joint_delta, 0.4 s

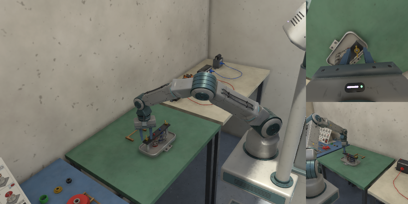R joints -51 48 -42 86 35 60 46, 584 248 111, 0 0 -100, 70 71 0, 38. Torso joints 559. Base. Camera -165 1068 970, 55 -66 -50, -79 -60 -7

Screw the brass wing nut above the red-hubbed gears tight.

R489512512460490519507500 B500500500
